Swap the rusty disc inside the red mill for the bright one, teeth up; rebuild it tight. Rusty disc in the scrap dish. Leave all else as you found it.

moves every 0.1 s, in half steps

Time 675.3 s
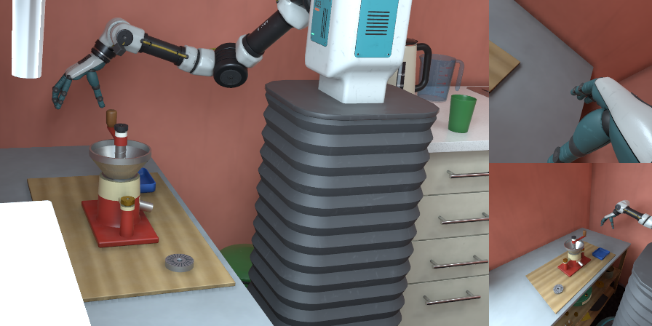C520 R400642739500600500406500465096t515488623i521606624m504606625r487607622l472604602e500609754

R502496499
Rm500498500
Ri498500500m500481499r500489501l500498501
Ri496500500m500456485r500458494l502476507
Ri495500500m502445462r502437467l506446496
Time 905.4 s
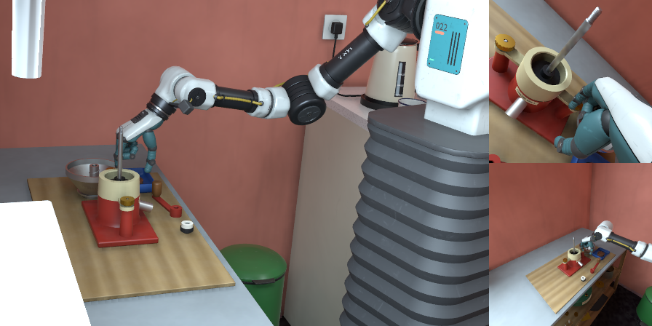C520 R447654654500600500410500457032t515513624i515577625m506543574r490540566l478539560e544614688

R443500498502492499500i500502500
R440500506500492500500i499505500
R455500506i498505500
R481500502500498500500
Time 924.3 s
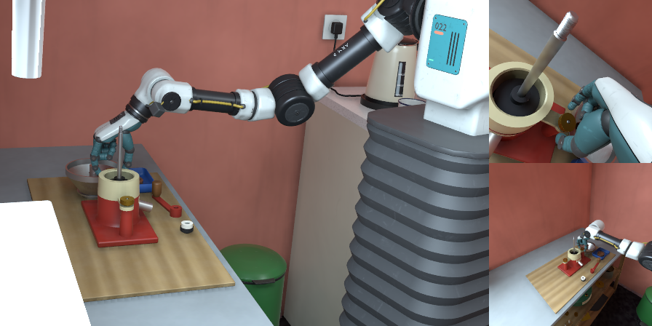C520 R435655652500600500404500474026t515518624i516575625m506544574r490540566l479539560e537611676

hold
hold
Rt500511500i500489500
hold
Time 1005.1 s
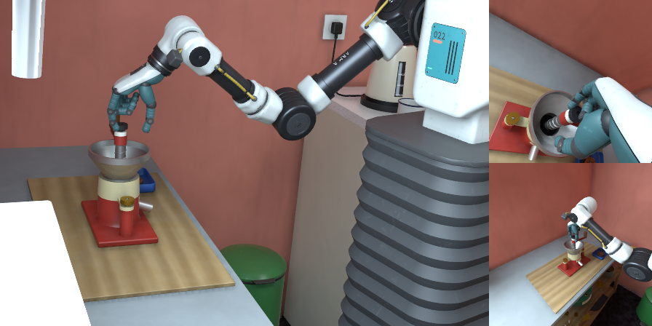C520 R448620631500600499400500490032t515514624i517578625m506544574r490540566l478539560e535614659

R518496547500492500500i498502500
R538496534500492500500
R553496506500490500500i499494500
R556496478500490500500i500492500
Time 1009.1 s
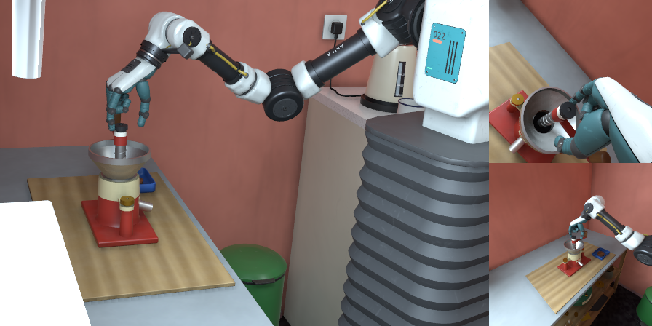C520 R446621638501600500420500440035t515514624i515585626m506544574r490540566l478539560e531608679

R546496537501492502500i499494499
R563496504500492500500i500494500
R548496464500492500500
R513496440499492498500i501499500
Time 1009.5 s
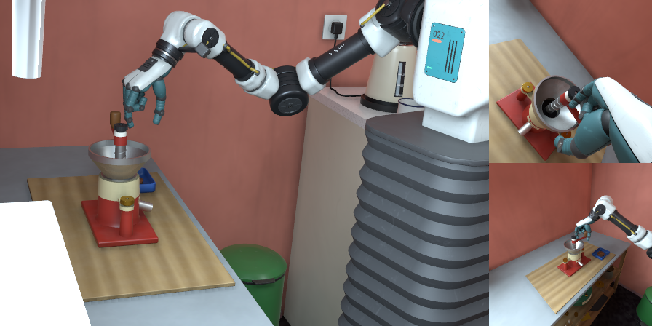C520 R455621641500600500423500436032t515514624i514579625m506544574r490540566l478539560e535609689

R475496447499492498500i501501500
R452498475500492500500
R451498508500492500500
R465498530500492500500
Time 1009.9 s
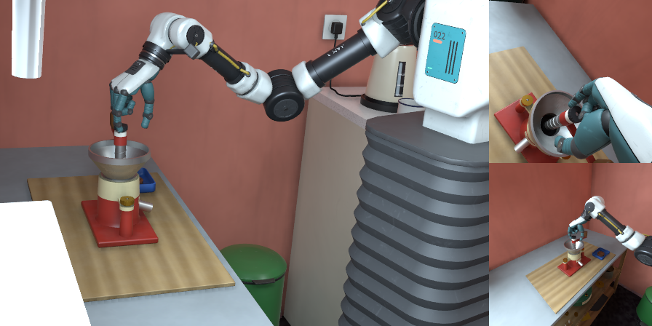C520 R448621634501600499427500431033t515514624i516580625m506544574r490540566l478539560e530608677

R485496552501494502500i498500500
R507496558501494502500i499497500
R540496542501494502500i499494501
R562496513500492500500i500494501
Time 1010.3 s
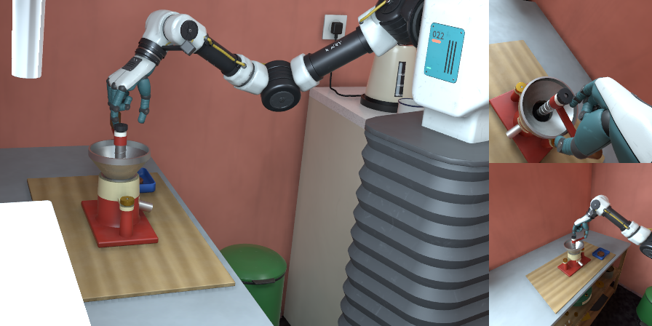C520 R447621644500600500430500428033t515514624i514581625m506544574r490540566l478539560e531605688

R553496471500490500500i501497500
R521496443500490500500i501499500
R481496445500492500500i501501500
R456498469500492500500
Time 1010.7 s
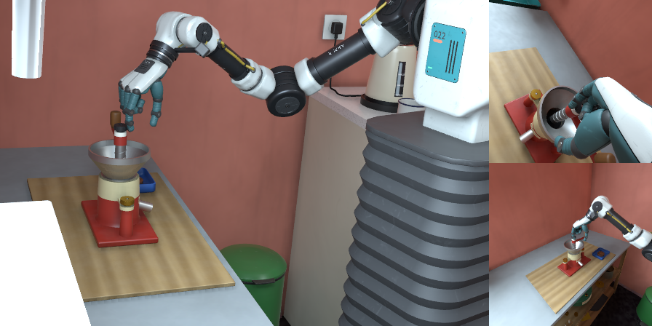C520 R452621636500600500435500424032t515514624i515579626m506544574r490540566l478539560e532608683

R452498501500492500500
R461498525500492500500
R477496549500494500500i498502499
R497496560501494502500i498498499
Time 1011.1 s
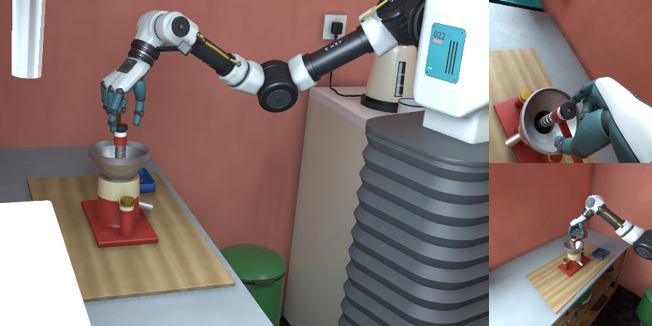C520 R444621638501600499440500420035t515514624i516585626m506544574r490540566l478539560e527603680

R531496552501494502500i498494499
R558494523500492500500i500493500
R557496480502492499500i501496500
R532496447502492499500i501499500
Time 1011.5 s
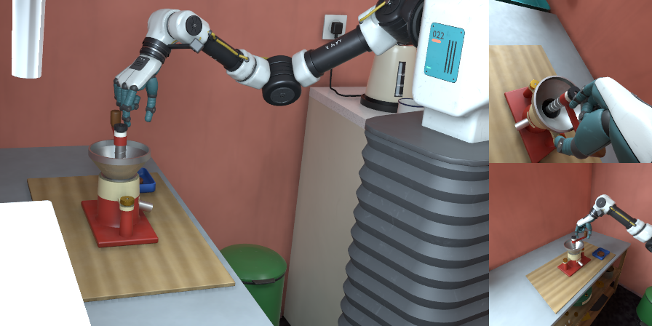C520 R452621644500600500444500417033t515514624i514579625m506544574r490540566l478539560e531604692

R491498443500492500500i501500500
R458498459500492500500i500501500
R446498471500492500500
R452498475500492500500i499504501
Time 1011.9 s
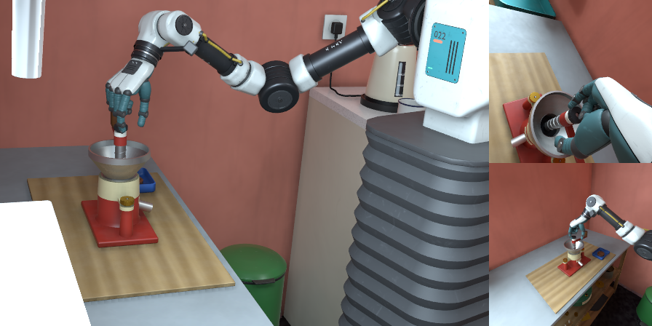C520 R447621634501600500449500414032t515514624i515579625m506544574r490540566l478539560e527603677

R472496486
hold
Ri500499500
Rt500506500i500494500
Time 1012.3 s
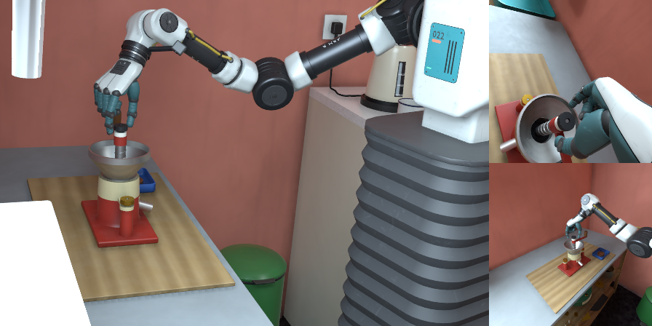C520 R443621633501600500451500413033t515514624i515581626m506544574r490540566l478539560e524601672

R504496498t500512500i500488500
Rt500512500i500488500
Rt500510500i500486500
Rt500509500i500493499
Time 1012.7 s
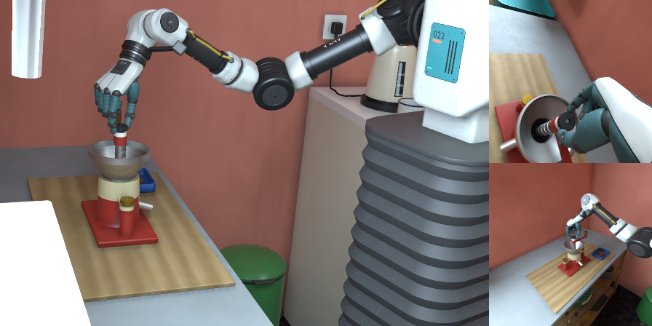C520 R443621633501600500451500413016t515525625i515567626m506544574r490540566l478539560e524601672

Rt500499500i500497499
Rt501507498i502491497m500500499r500500499l500500499
Rt502515495i503483495m500500497r500500497l501500497
Rt502518494i503482494
Rt501511497i501490497m500500497r500500497l501501497
Rt501508498i500493498m500500497r500500497l501501497
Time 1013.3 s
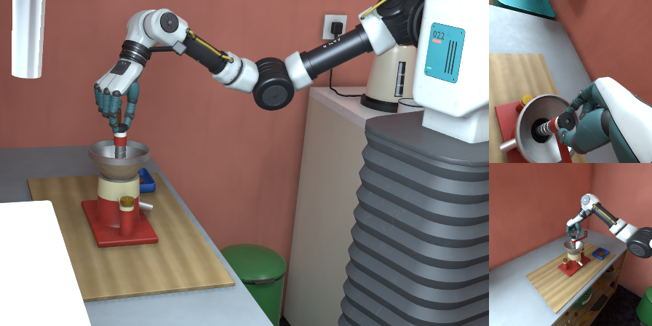C520 R443621633501600500451500413013t515526624i516564625m506544571r490540563l479539557e524601672

Rm500500497
Rm500500497r500500497l500500498
Rm500500497r500500497l500500498
hold
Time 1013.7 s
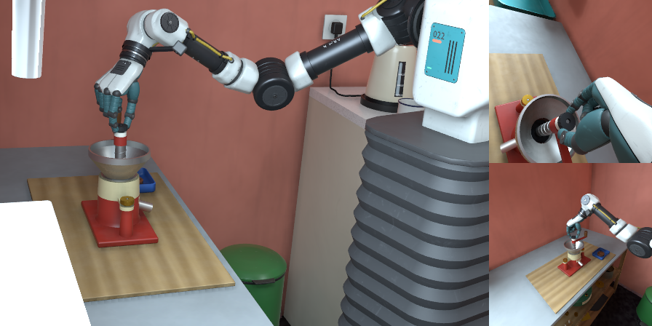C520 R443621633501600500451500413014t515525624i515564625m506544568r490540559l479540554e524601672

Rm500500497r500501498l500501498
hold
Rt502509498m500500497r500501498
R504494500
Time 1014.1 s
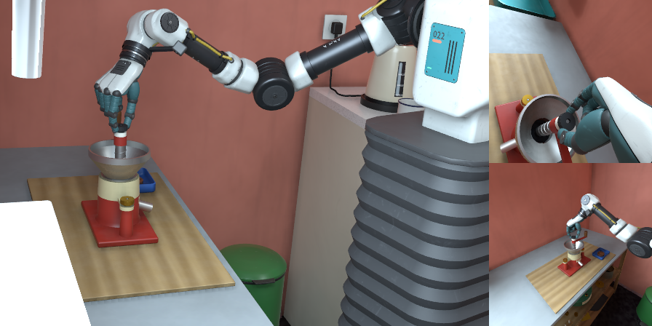C520 R443621633501600500451500413014t515526624i515564625m506544564r490541557l479541552e524601672

Rm500501498r499501499l500501499
hold
hold
R504494500500520500500r500502499
R504494500500540500500
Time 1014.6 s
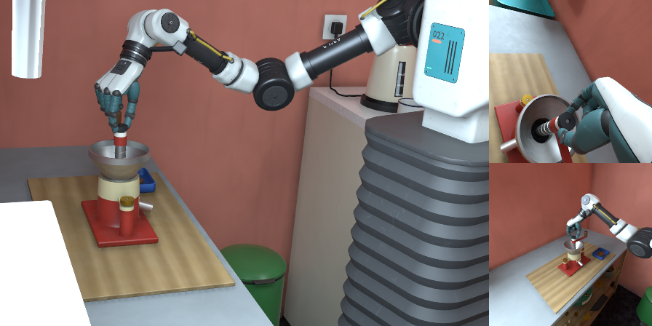C520 R443621633501600500447500415014t515526624i515565625m506545562r490542556l478542551e525602672

R504494500501550502500
R504494500501550502500
R504494498502550499500i502490497
R504494498502550499500
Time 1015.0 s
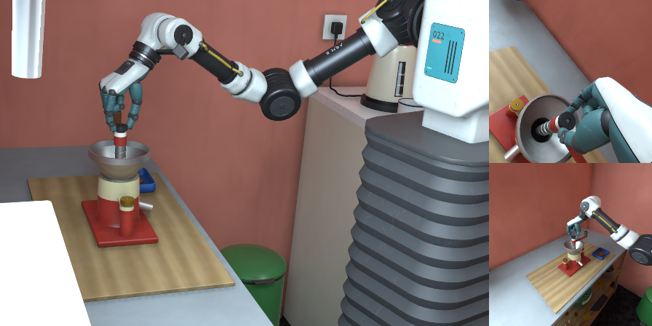C520 R443621633501600500421500438014t515526624i515565625m506545562r490543556l478542551e529607671

R504494498500550500500t502510498i502487497
R504496500500550500500t502513497i502486496
R504494500500550500500t502515496i502484495
R504494498503550501500t503517495i503481494
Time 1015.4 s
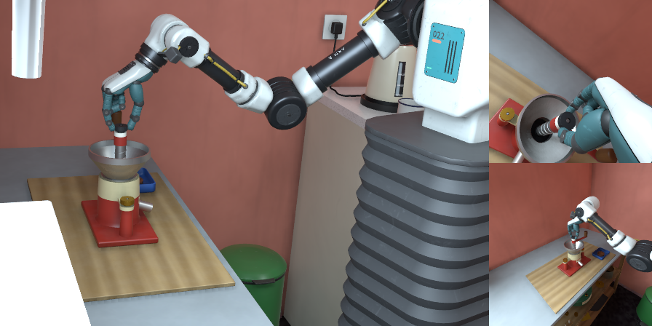C520 R443621633501600499405500469013t515527624i516565625m506545562r490543556l478542551e532610665

R504496498503550501500t503519495i503479493
R504494498502550499500
R504494498502550499500
R504496498502550499500
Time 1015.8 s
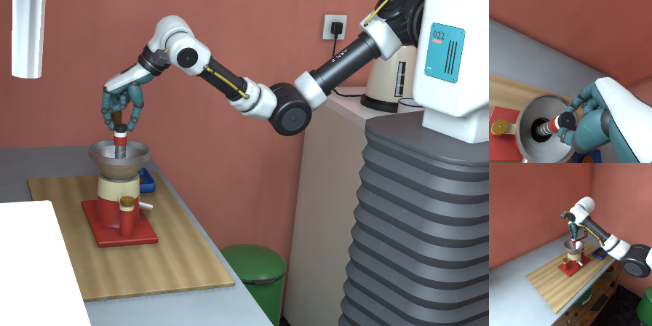C520 R443621633501600500400501504013t515527624i517565626m506545562r490543556l478542551e533611656

R504496500500548500500
R504496500500548500500
R504494498502550499500
R504496498502552499500
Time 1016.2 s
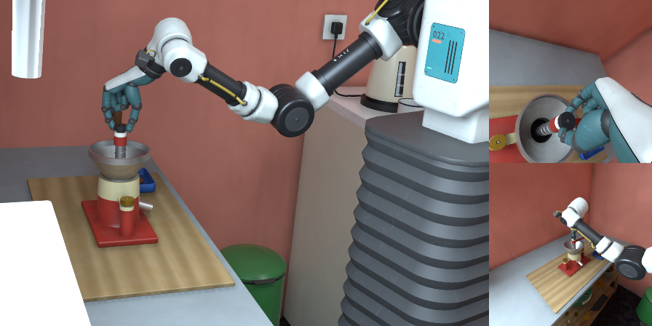C520 R443621633500600500407500537013t515527624i517565626m506545562r490543556l478542551e533609648

R504496498502550499500t505518494
R504494500500550500500
R504496500500550500500
R504496498500546500500
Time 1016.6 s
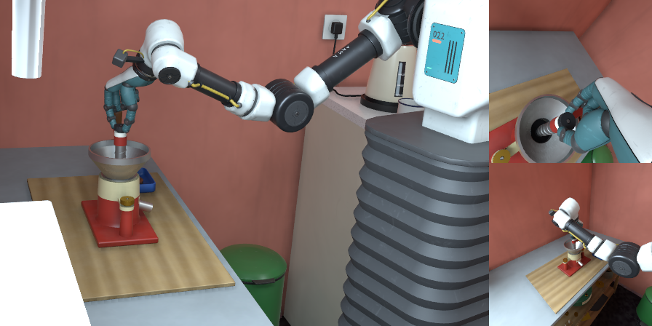C520 R442621633500600500425500566011t517528624i517565626m506545562r490543556l478542551e532604641

R506494499502532499500
hold
hold
hold
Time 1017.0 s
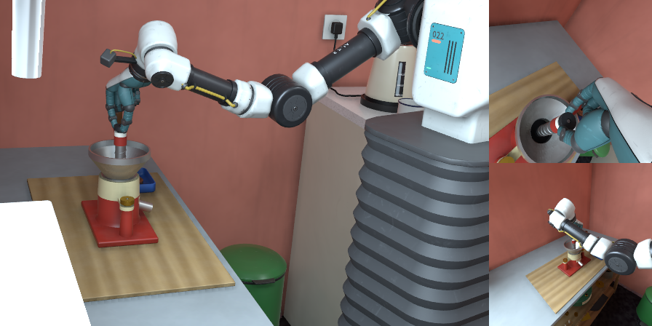C520 R442621633500600500436500576011t517529623i517565626m506545562r490543556l478542551e530601638

R504496500500500500500
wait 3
Rt501510497i501487496
Rt500502500i500498500
Rt500498500i500502500
Rt500497500i500504500
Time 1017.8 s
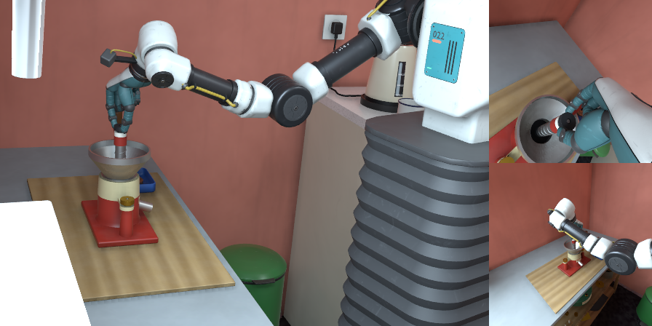C520 R442621633500600500436499577013t517527624i517566626m506545562r490543556l478542551e530601638

R504496500t500492500i500508500m500499502r500499501l500499501
Rt499486500i499515499m500499506r500499502
Rt499489500i499511499r500498506l501498505
Rt499494500m500500506r500499504l501499504
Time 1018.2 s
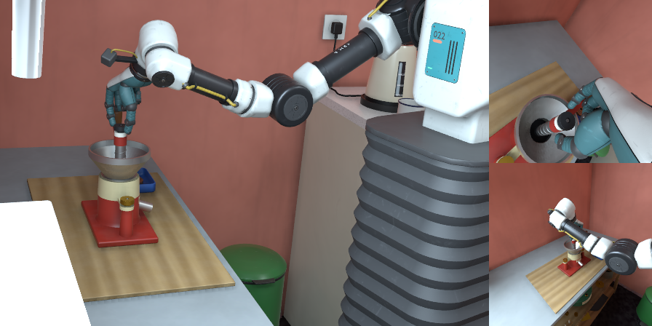C520 R443621633500600500436500577031t516516624i516580625m506544567r490542558l478540553e530601638

Ri499500500m500500506r500499507l501498504
Rt499499501l500499504
Rm500500503r500499504l500500504
Rm500500502l500500502
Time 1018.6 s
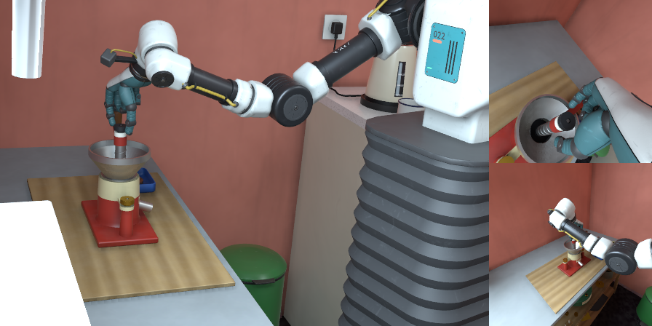C520 R443621633500600500436500576033t515513624i515580625m506544573r490540565l478539558e530601638

hold
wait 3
R504498500
R505498502499492498500
R505498502497456499500
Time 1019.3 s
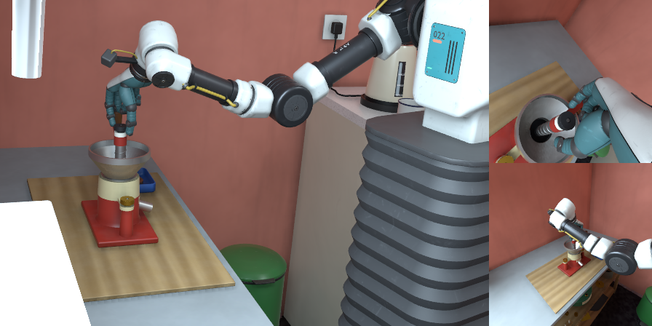C520 R443621633500600500434500575033t515513625i515580625m506544574r490540566l478539559e530602639

R503496503498418501500
R503496503498394501500
R503494501500390500500
R502496499501390502500
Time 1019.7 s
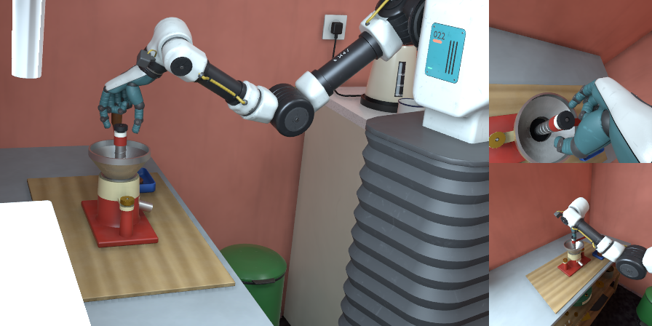C520 R443621633501600500402501521033t515513625i515580625m506544574r490540566l478539559e533610652

R504496498498388501500
R504496498498388501500
R504494498498388501500
R504496498497390499500
